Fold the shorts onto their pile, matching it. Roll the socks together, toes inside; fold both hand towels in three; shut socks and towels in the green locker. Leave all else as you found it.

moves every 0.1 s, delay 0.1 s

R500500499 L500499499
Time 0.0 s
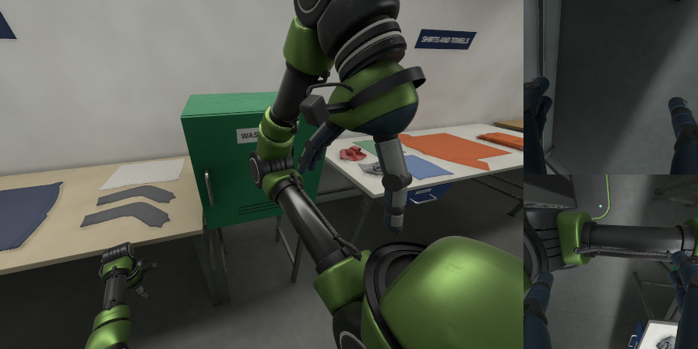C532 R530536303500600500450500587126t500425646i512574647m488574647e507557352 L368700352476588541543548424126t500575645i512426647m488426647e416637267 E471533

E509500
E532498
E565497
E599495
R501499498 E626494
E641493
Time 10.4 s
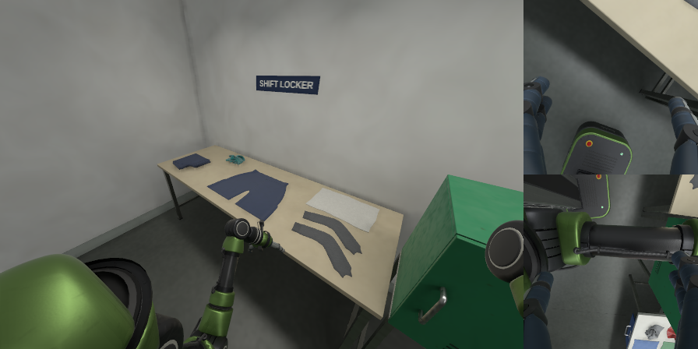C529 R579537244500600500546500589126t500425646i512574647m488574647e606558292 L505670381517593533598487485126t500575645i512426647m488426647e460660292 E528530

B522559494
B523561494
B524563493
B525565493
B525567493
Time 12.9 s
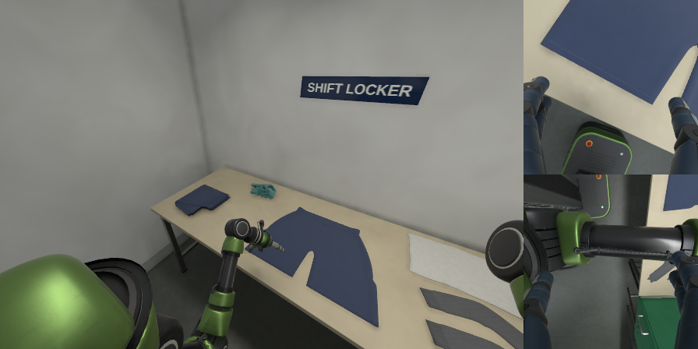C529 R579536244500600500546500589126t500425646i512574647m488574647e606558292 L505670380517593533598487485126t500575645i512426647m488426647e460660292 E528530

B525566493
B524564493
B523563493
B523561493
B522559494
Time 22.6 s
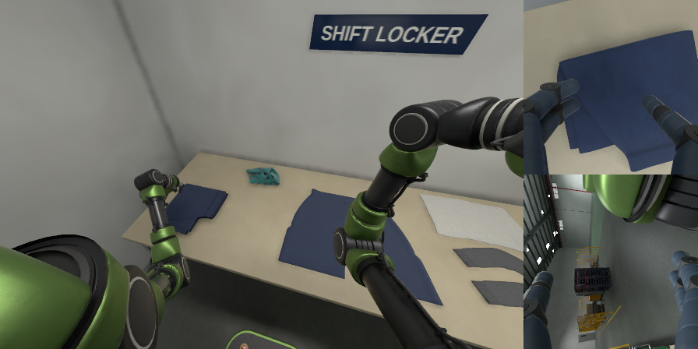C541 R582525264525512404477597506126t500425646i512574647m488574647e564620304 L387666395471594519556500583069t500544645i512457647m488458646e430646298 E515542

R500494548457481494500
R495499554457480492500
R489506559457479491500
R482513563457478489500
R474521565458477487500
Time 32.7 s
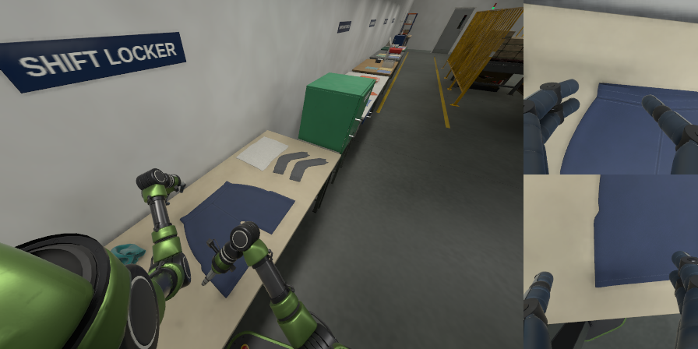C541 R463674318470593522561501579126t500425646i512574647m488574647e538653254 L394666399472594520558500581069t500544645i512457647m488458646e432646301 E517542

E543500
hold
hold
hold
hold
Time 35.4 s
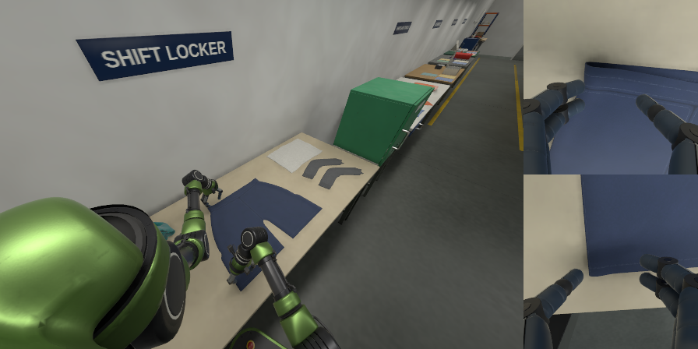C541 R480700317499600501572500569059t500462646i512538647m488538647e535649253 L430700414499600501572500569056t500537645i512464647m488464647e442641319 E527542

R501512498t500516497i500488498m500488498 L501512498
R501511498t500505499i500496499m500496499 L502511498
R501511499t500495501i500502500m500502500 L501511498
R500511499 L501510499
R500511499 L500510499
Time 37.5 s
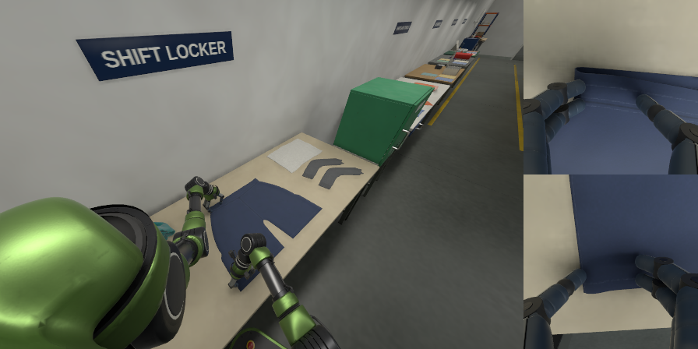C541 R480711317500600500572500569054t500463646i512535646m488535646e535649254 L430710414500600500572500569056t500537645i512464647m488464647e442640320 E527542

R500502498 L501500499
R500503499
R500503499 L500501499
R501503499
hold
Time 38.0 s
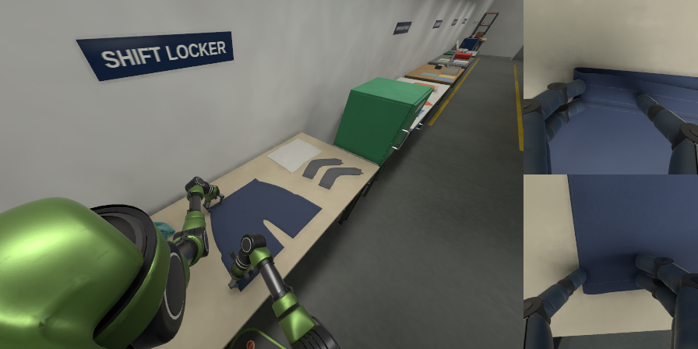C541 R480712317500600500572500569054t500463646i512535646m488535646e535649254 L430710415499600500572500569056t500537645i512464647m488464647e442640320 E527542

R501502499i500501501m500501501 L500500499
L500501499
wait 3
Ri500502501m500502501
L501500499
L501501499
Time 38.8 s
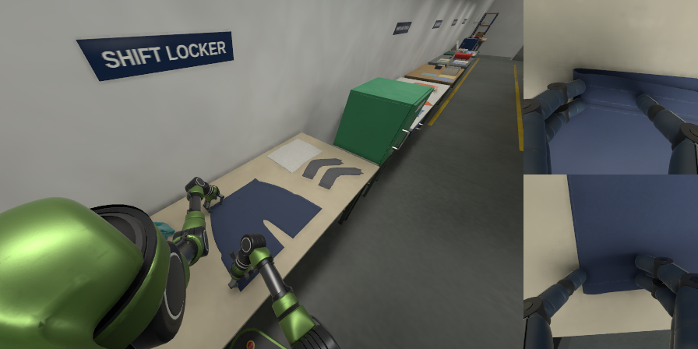C541 R480712317500600501572499569054t500463646i512535647m488535647e535649254 L430711415499600500572500569056t500537645i512464647m488464647e441640321 E527542

R501502498
hold
Ri500502500m500502500 L500501498t500499500
R501502499
Ri500502500
L501501499
hold
Ri500501500m500501500 L501502499
Rt500506499i500496500m500496500 Lt500494499i500505499m500505499
Rt500510498i500493499m500493499 L500501498t500489498i500509499m500509499
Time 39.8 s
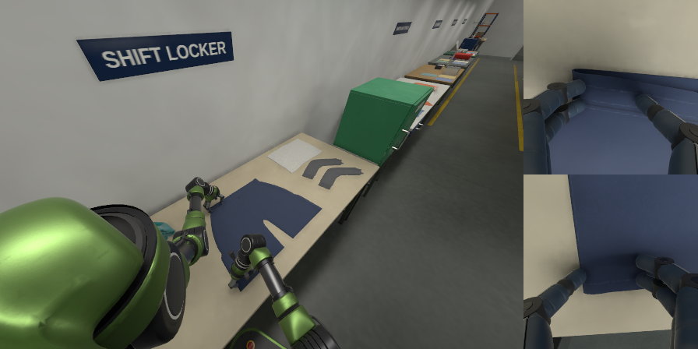C541 R480712317500600501572500569054t500464646i512535646m488535646e535649254 L430712415499600500572501569055t500536645i512464646m488464646e442640321 E527542

Rt500513497i500490499m500490499 Lt500485497i500512498m500512498
R500502498t500510498i500490499m500490499 L500501498t500487498i500510499m500510499
R500502498 Lt500493499
Rt500501501i500496500m500496500 Lt500498500
L500501499t500500501i500501501m500502501
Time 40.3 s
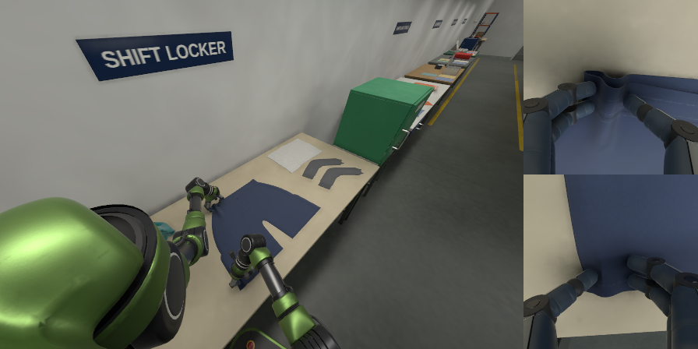C541 R480712317500600501572500569030t500478643i512525645m488525645e535648254 L430712414499600500572501569028t500522643i512477645m488476645e441640320 E527542

R501502498i500499501m500499501 Lt500501501m500501501
R501503498t500499501m500500501 Lt500502501i500499501m500500501
Rt500498501
Rt500497501i500501501m500501501 Lt500503501i500498501m500499501
R501503498t500495501i500503501m500503501 Lt500505501i500495501m500496501
Rt500493501i500505501m500505501 Lt500507501i500494501m500494501
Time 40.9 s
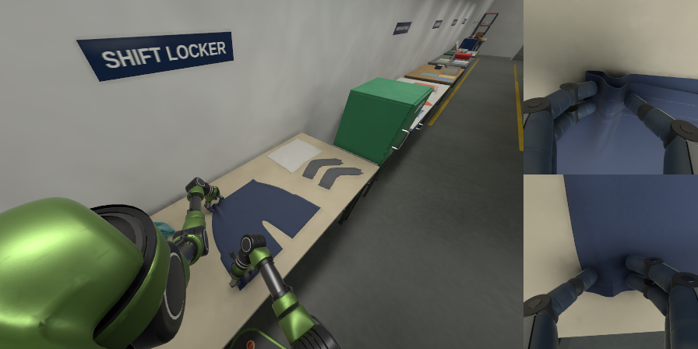C541 R480712317500600501572500569033t500475645i512525646m488525646e535648254 L430712415499600500572500569031t500525645i512476646m488476646e441639321 E527542

R501502498 Lt500506501i500494501m500494501
Rt500495501i500505501m500505501 L500502498t500506501i500494501m500494501
Rt500496501i500505501m500505501 Li500495501
Rm500505501 Lt500504501i500495501m500496501
R501503498t500499500i500501500m500501500 Lt500501500i500498500m500498500
Rt500504499i500497500m500497500 L500502498t500494499i500504500m500504500
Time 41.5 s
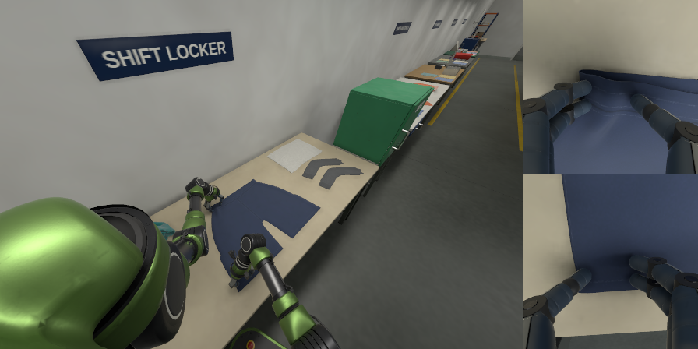C541 R480712317500600500572500569042t500469646i512529646m488529646e535648254 L430712415499600500572500569044t500531646i512470646m488471646e441639321 E527542

Rt500508498i500494499m500494499 Lt500488497i500509498m500509498
R501502498t500512497i500491498m500491498 Lt500483495i500513497m500513497
Rt500511497i500491498m500491498 L501501498t500485495i500513497m500513497
R501502498t500509498i500491499m500492499 Lt500491498i500508499m500508499
Rt500503500i500495500m500495500 L500500499t500498501i500503501m500503501
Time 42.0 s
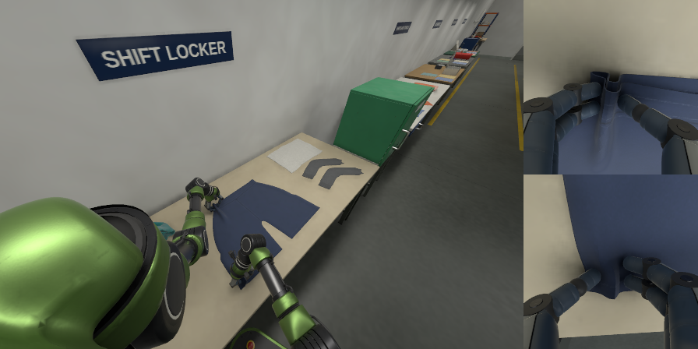C541 R480712317500600500572500569020t500483642i512520645m488520644e535648254 L430712414499600500572501569012t500513641i512484643m488484643e442640320 E527542

R501502497i500498501m500498501 L500500499t500502503i500500502
Rt500498502 L500501499t500503503i500499502m500499502
Rt500497502i500500501m500500501 Lt500503502
R501503498m500501501 Li500498501
Rt500497501i500501501m500502501 Lt500504501i500497501m500498501
Rt500495501i500503501m500504501 Lt500506501i500494501m500495501
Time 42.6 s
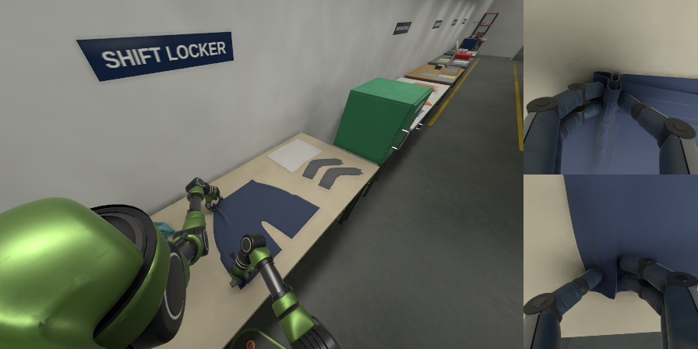C541 R480712317500600501572500569020t500481644i512519646m488518645e535648254 L430712415499600500572500569015t500516644i512484645m488484645e441640321 E527542

Rt500494501i500505501m500505501 L500501499t500508502i500492502m500493502
R501503498t500494501i500505501m500505501 Lt500507502i500492502m500493502
Rt500495501i500505501m500506501 Lt500506501i500493501m500493501
Rt500496501i500505501 Lt500505501i500494501m500494501
R501502498t500496501i500505501m500505501 Lm500495501
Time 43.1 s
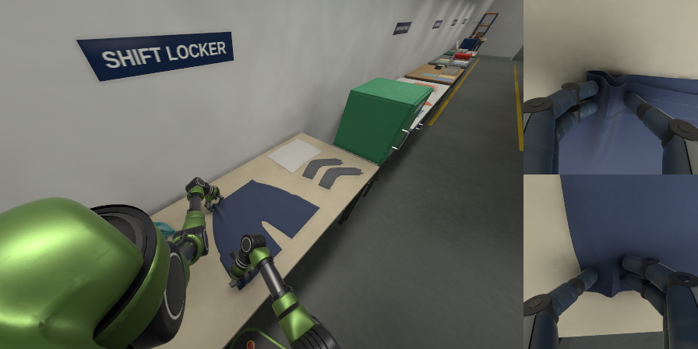C541 R480712317500600500572500569029t500476645i512522646m488522646e535648254 L430712415499600500572500569030t500524645i512477646m488477646e441639321 E527542

Rt500497501i500503501m500503501 Lt500501500i500498501m500497501
Rt500505499i500496500m500497500 Lt500494498i500504499m500504499
Rt500513496i500490498m500490498 Lt500488496i500509498m500509498
Rt500519493i500485496m500485496 Lt500483494i500513496m500513496
Rt500517494i500486496m500486496 L501501498t500485494i500513496m500513496
R501502498t500509497 Lt500489496m500510497
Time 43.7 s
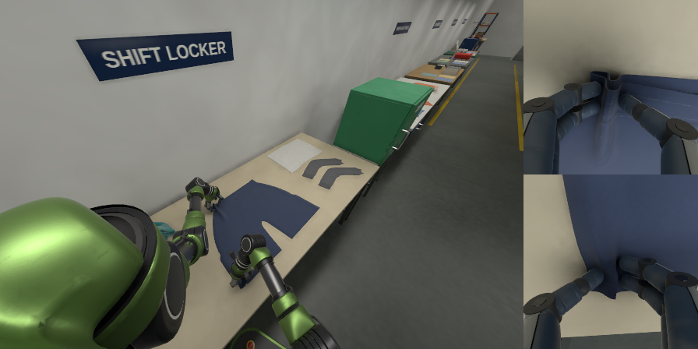C541 R480712317500600500572500569007t500489640i512513644m488514644e535648254 L430712415499600500572501569009t500512641i512486643m488485644e441640321 E527542

Rt500501501i500497500m500497500 Lt500497500i500504500m500505500
R501502498t500497502i500500501m500500501 L500500499t500501502i500500501m500501501
Rt500496503i500501502m500501502 Lt500502503i500499502m500500502
Rt500495503i500502502m500502502 L500501499t500503503i500498502m500499502
Rt500495503m500503502 Lt500503502i500498502m500498502
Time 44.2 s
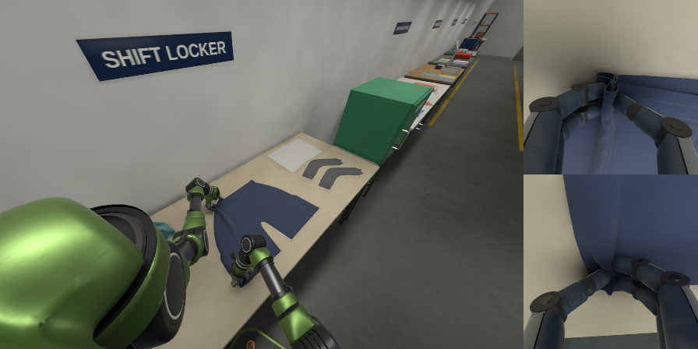C541 R480712317500600500572500569004t500490642i512511644m488511644e535648254 L430712415499600500572500569006t500511643i512488644m488488644e441640321 E527542

hold
Ri500503501
Rt500496502m500503502 Lt500503501i500498501m500498501
Rt500494502i500505502m500505502 Lt500505501i500496501m500496501
Rt500493502i500506502m500506502 Lt500506502i500495502m500495502
R501502498i500506502 Li500495502m500495502
Rt500494502i500506502m500506502 Lt500505502i500495502m500495502
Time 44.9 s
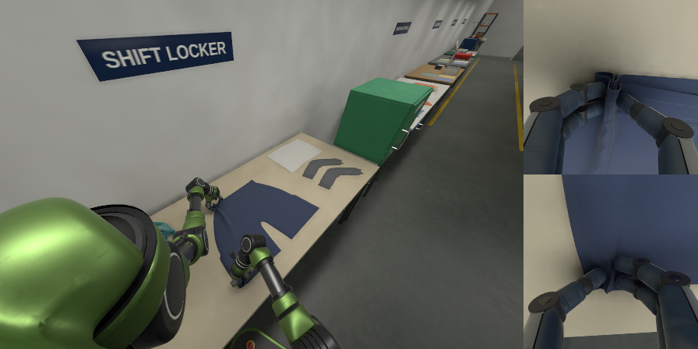C541 R480712317500600500572500569011t500485644i512513645m488514645e535648255 L430712415499600500572500569013t500516645i512486646m488486645e441639321 E527542

Rt500496501i500503501m500503501 L500502498t500502501i500498501m500497501
Rt500502500i500499500m500499500 Lt500501501m500498501
Rt500506498i500495499m500495499 L500502498
Rt500510497i500492498m500492498 Li500498501
Rt500511496i500491497m500491497 Lt500499500i500501501m500501501
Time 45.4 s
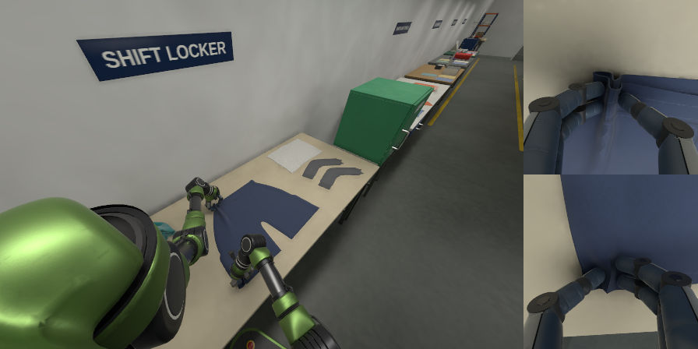C541 R480712317500600500572500569006t500488643i512511645m488512645e535648254 L430712415499600500572500569015t500517645i512485646m488484646e441640321 E527542

Rt500512495i500490496m500490496 Lt500494498i500503499m500503499
Rt500508497i500493498m500493498 L500501498t500488495i500508497m500508497
Rt500505499i500495499m500496499 Lt500486494i500510496m500510496
R501502499t500503500i500496500m500497500 Lt500491497i500507498m500508498
Rt500502500i500497500m500498500 L501501499t500495498i500504499m500505499
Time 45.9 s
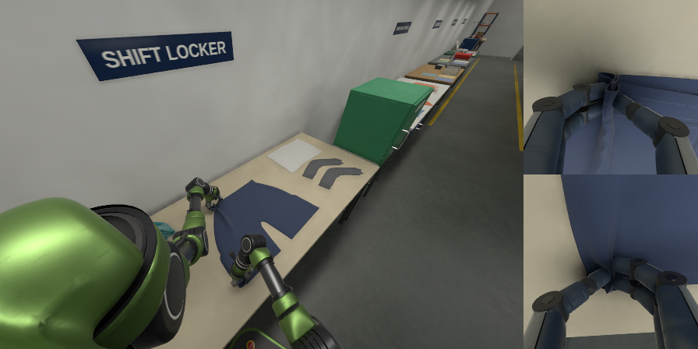C541 R480712317500600500572500569001t500491643i512509645m488509645e535649254 L430712415499600500572500569003t500509643i512490645m488489645e441640321 E527542

Rt500500501i500499500m500499500 Lm500504499
Rt500499501m500500501 Lt500497499i500502499m500503499
Lt500496499i500503500
Rt500501500i500498500m500499500 Lt500491497i500507498m500507498
Rt500503499i500497499m500497499 Lt500487494i500510496m500511496
R501502498t500508497i500493498m500493498 L500502499t500482490i500515494m500516494
Rt500514493i500488495m500488495 Lt500481489i500516493m500517493
Rt500520489i500483492m500484492 Lt500480489i500517493m500517493
Rt500521488i500483492m500483492 L500501499
Lt500480488i500517492
R501503499
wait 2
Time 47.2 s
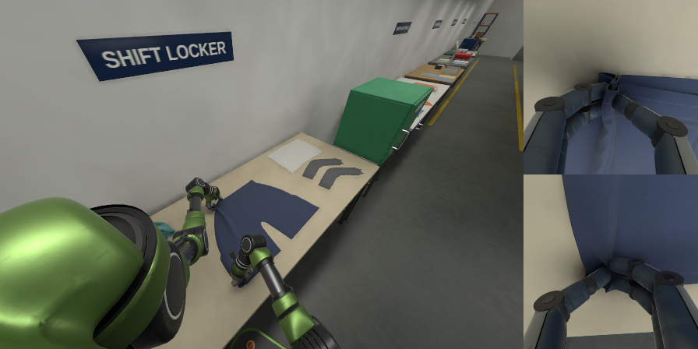C541 R480712317500600500572500569000t500491643i512507645m488508645e535648254 L430712415499600500572500569000t500508643i512491645m488490645e441639321 E527542

R501502499 Lt500480489
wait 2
R503494500501500502500 L501498499
R505485502503500504500 L502495500
R507478503504500505500 L502491501
R507474504504500506500 L503489501
R507473504504500506500 L503487501
R507473504504500506500 L503488501500500499500
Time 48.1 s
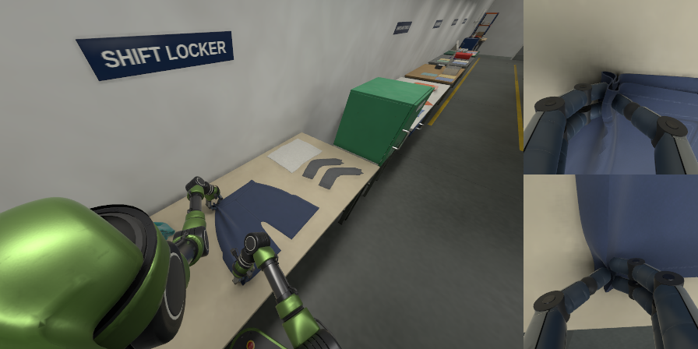C541 R482705318494600504572502569000t500491643i512507645m488507645e538650251 L431710415499600500572501569000t500508643i512491645m488491645e442640320 E527542

R506473504504500506500 L502487502
R507474504504500506500 L502488502
R507474505504500506500 L502488502
R508474505503500506500 L503488501
R508473506502502507500 L504487502500502502500
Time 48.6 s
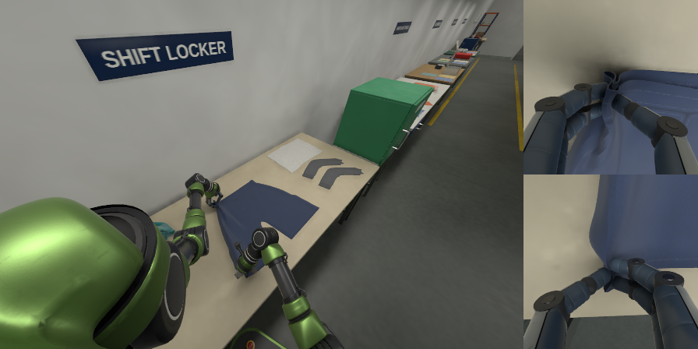C541 R484695321485598510572504569000t500491643i512507645m488507645e541652249 L431705416500600500572500569000t500508643i512491645m488491645e442639321 E527542

R509473507500505508500 L505487502498505504500
R510473508499507508500i500483492 L507488503497507506500
R511473508498508508500 L507488504497507507500
R511473508498508508500 L507488504497507507500
R511472508498508508500 L507487504497507507500
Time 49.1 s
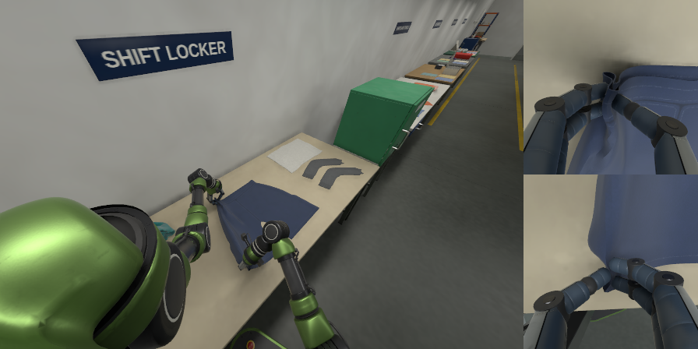C541 R488684324475596511576513564000t500491643i512507645m488507645e544652250 L433701418494600497577507564000t500508642i512491645m488491645e444637324 E527542

R510472508498507508500 L507487503496508507500
R510472509498507508500 L507487503496508507500
R511473509497507508500 L507487504496508507500
R511474508498507508500 L507488504497507507500
R508481505 L505491502498505505500
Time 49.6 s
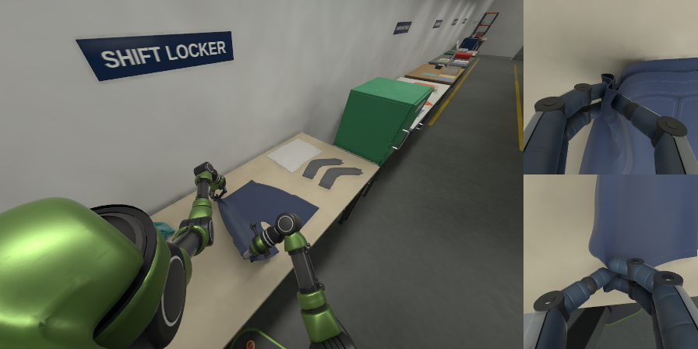C541 R492672329466593511580524555000t500491643i512507645m488507645e547651253 L436696419483598493582518554000t500507642i512491645m488491645e446633329 E527542

R504490502499503503500
R501496499
hold
hold
hold
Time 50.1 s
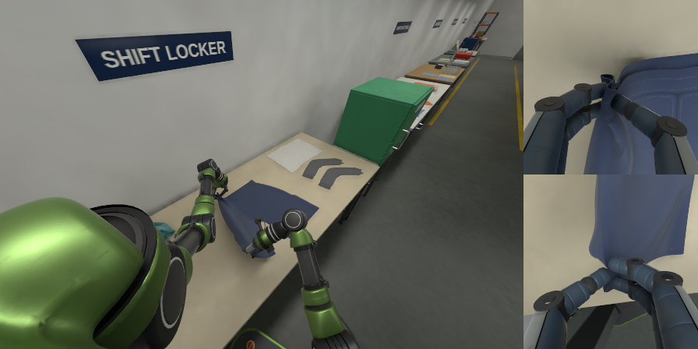C541 R493669330462592510581527551000t500492643i512506645m488507645e547651253 L437694420480598492583521551000t500507642i512491645m488491645e447633330 E527542

hold
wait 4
B504497502
B510491506
B517485512
B524479516
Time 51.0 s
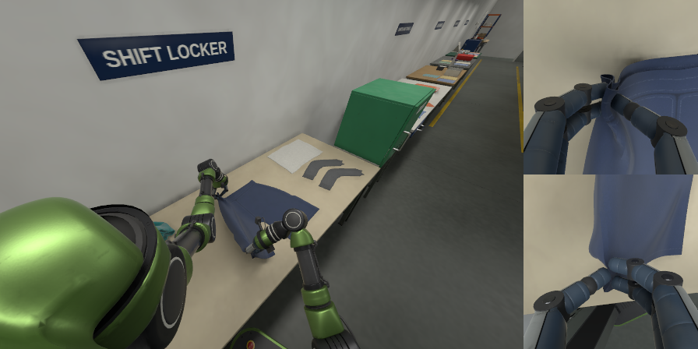C541 R494669330463592511582527551000t500491643i512506645m488507645e549651254 L438694420480598492583521551000t500507642i512491645m488491645e449633330 E527542

B531474520
B536468524
B541464528
B546461530
B550458533
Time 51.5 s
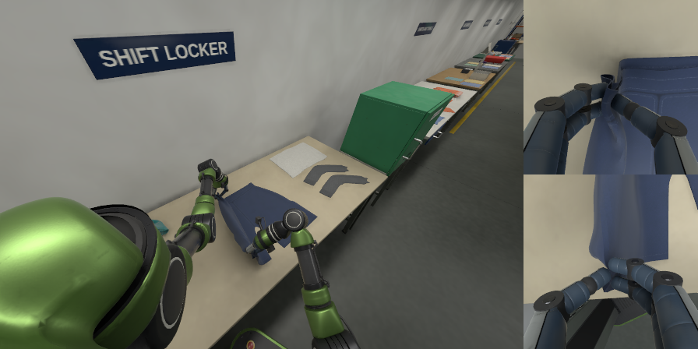C541 R493669330463592511581527551000t500491643i512506645m488507645e548651254 L437694420480598492583521551000t500507642i512491645m488491645e448633330 E527542

B553456535
B555454536
B557453537
B557452537
B556453537
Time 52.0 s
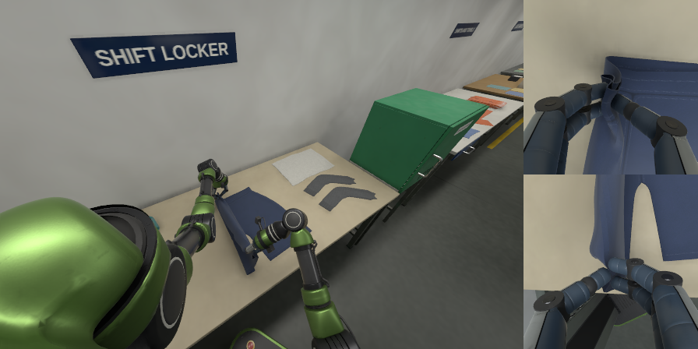C541 R493669330462592510581527551000t500491643i512506645m488507644e547651254 L436694420480598492583522551000t500507642i512491645m488491645e447633330 E527542

B554454536
B552456534
B549459532
B544462529
B539466526
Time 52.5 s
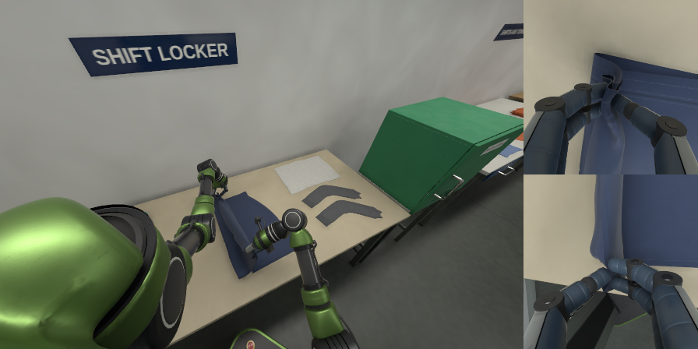C542 R492669330462592510581527551000t500491643i512506645m488506644e546651253 L436694420480598492583522551000t500507642i512491645m488491645e446633330 E527542

B534470523
Lm500517492 B528476519
B521481514
B515487509
B508493505
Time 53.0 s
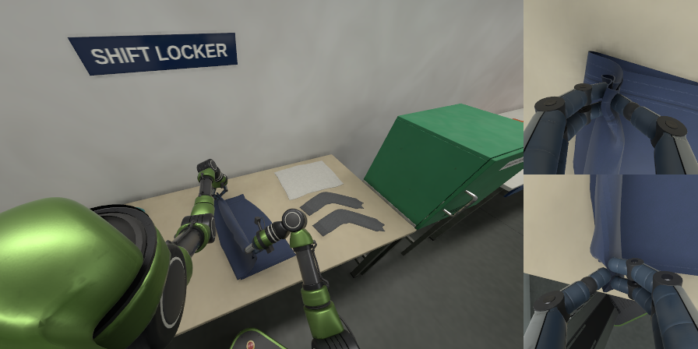C542 R492669329462592510581527551000t500491643i512506645m488506644e546651253 L436694420480598492583522551000t500507642i512491645m488491645e446633329 E527542

hold
hold
hold
hold
hold
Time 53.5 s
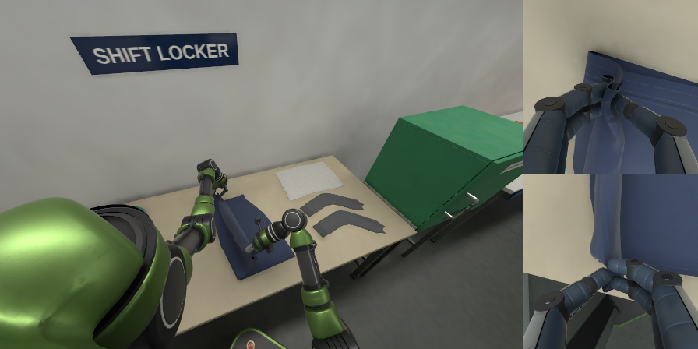C541 R493669330463592511581527551000t500491643i512506645m488506644e548651254 L437694420480598492583521551000t500507642i512491645m488491645e448633330 E527542

hold
hold
hold
hold
hold
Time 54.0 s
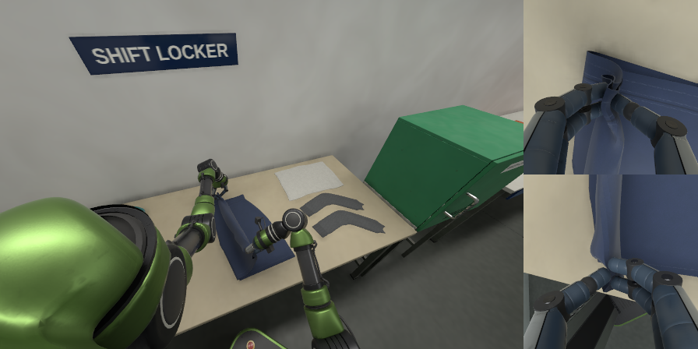C541 R493669330463592510581527551000t500491643i512506645m488506644e547651253 L437694420480598492583521551000t500507642i512491645m488491645e447633330 E527542

hold
R507504501499501502500 L504500500502502503500
R512509503498503504500 L507501501503505506500
R517513504497504505500 L509502501505507509500
R518514504497504506500 L510501501505508510500
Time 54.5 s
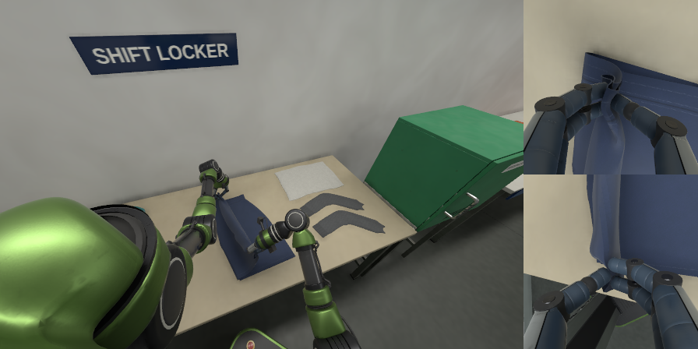C541 R496671331460591510582531549000t500491643i512506645m488506644e549651253 L438695421474597495584525548000t500507642i512491645m488491645e449634328 E527542

R518514505497504506500 L510501501506507510500
R517513505497504506500 L509502502505507510500
R517513505497504505500 L509502502505507510500
R517513505498504505500 L509502502505508510500
R518514505498505505500 L509502502506508510500
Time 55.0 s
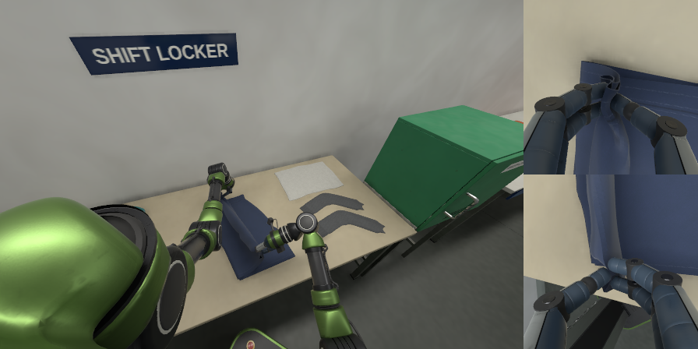C541 R502677334453588508581540542000t500491643i512506645m488506644e552652252 L441696422461592506585534541000t500507642i512491645m488491645e454638325 E527542

R518514505497505506500 L509502501506508510500
R518514505497505506500 L509502502506507510500
R518514505497504506500 L509503501505507510500
R517513505497504506500 L509503502505507509500
R517513505497504505500 L509503502505508509500
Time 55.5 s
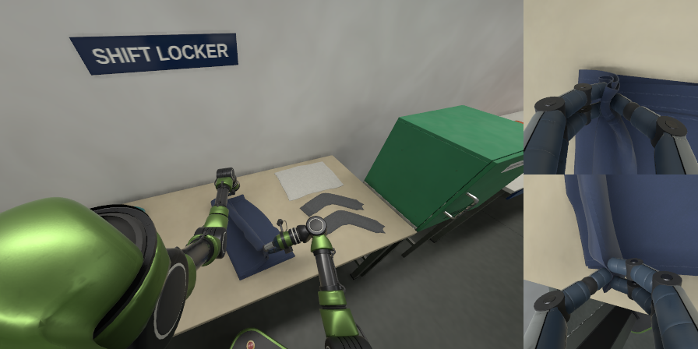C541 R509683336446584507580548535000t500492643i512505645m488506644e555652252 L445697424450585517583543535000t500507642i512490645m488491645e458641321 E527542

R517514504497504505500 L509503502505508510500
R517515504498504505500 L509503502505507510500
R516517504498503505500 L509505502504506509500
R515518504498501505500 L508506502502504508500
R514520503497500505500 L508508502500502508500
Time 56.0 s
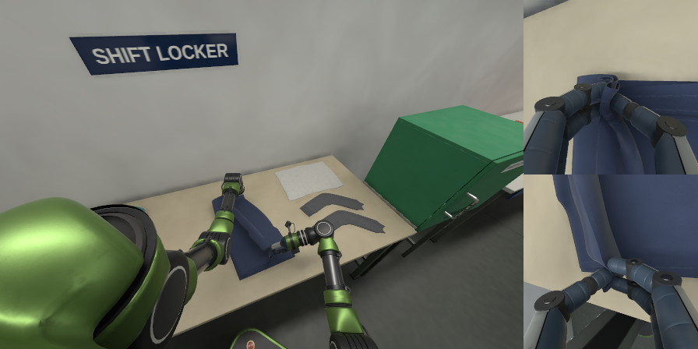C541 R515690339440580507578555529000t500492643i512505645m488506644e558651254 L448700425441576527580551530000t500507642i512490645m488491645e461643318 E527542

R513521503497499505500 L508508503499501508500
R512522503497499505500 L509510503499501508500
R513522503497499504500 L508509503499501507500
R513522502498499504500 L508509503499501507500
R513522503498499504500 L508509502499501507500
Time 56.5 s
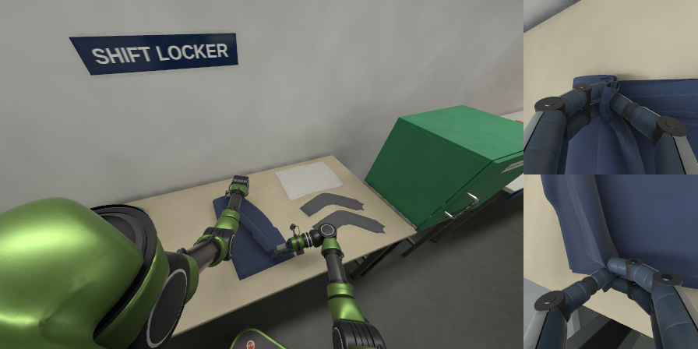C541 R520699341435576503573562527000t500493643i512505644m488506644e561648260 L451704426434570526575560528000t500507642i512490645m488491645e464640322 E527542

R512523503498499505500 L508509502499501507500
R512521503497499504500 L508509503500502507500
R508515501498500503500 L506506502500501505500
R505507499499500501500
hold
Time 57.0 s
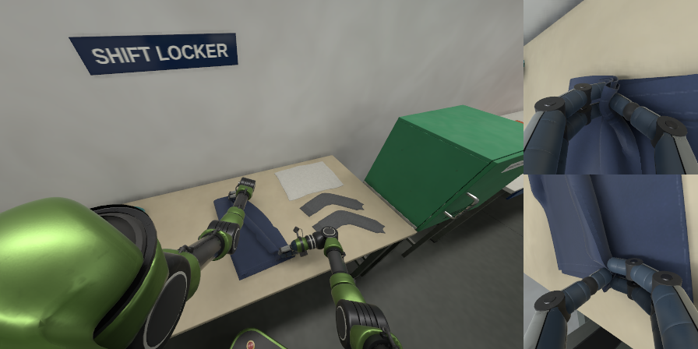C542 R523707342431572500569567526000t500493643i512505644m488506644e563642269 L454707427428565526570567526000t500507642i512490645m488491645e467636325 E527542

R501499497
hold
L499499499
R501499499500500500500 L500499499
hold
hold
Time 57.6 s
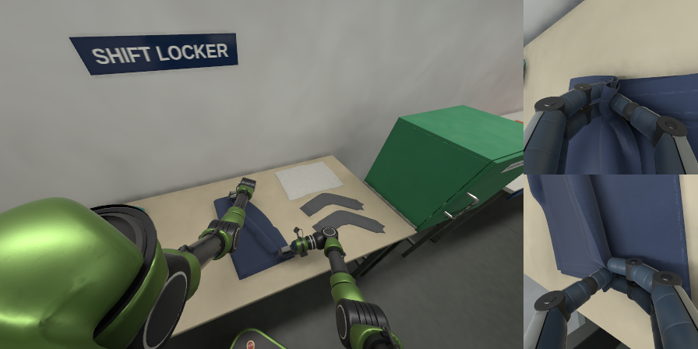C541 R524707343431572500570567526000t500493643i512505644m488506644e564642269 L454707428428564526570567526000t500507642i512490645m488491645e468636325 E527542

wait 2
Rt500518491i500487494m500487494 Lt500483491i500516493m500515494
Rt500512494i500491496m500491496 Lt500488495i500512495m500511496
Rt500500499i500502500m500502500 L500498498t500501500i500502499m500501500
R501498498500499500500t500492502i500509501m500509502 Lt500509503i500495501m500495502
Rt500491503i500510502m500509502 Lt500511503i500493501m500492502
Rt500489503i500511502m500511502 L500498498t500511503i500492501m500490502
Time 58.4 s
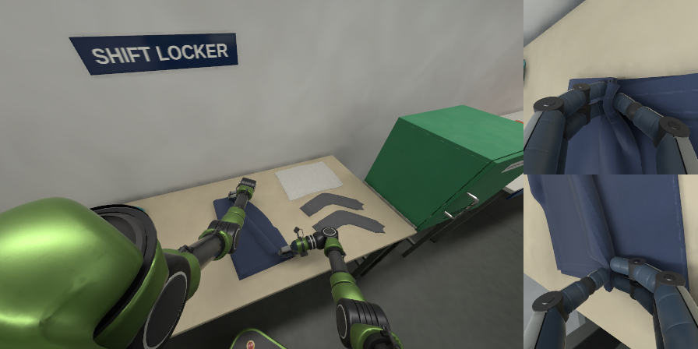C541 R524707342431572500569567526008t500487644i512512646m488512646e564642269 L454707428428564526570567526011t500515645i512486646m488487646e468637325 E527542

R501498499500500499500t500494501i500506501m500506501 L501498498t500507501m500494500
R501497500501500498500t500495500i500505500m500505500 L502497498500501499500t500504500i500496500m500495500
R502497500501500497500t500497500i500504500m500503500 L503497498501501498500t500502500i500497500
R503497499501500496500t500496500i500505500m500505500 L503497499502500496500t500503500i500496500m500496500
R503497499502500496500t500496500 L503497499502500496500t500503500i500496500
